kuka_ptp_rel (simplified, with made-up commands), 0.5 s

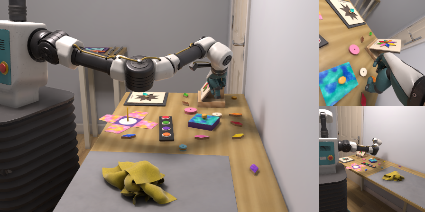R joints 26 76 71 97 -76 -60, 451 -630 93, 9 -12 -99, 79 61 0, 22, tips 16 22 107, 17 73 108, 6 44 74, -10 40 66, -21 39 59. Torso joints 246. Base. Camera -886 -1201 568, 80 50 -33, 53 -85 -1

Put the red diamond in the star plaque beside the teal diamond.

PTP_REL {A1 -0.08, A2 0.05, A3 0.10, A4 0.04, A5 0.07, A6 0.07}
GRIP(22.2)
SET_base({forward 5.1, left -3.4, turn_left -3.43})
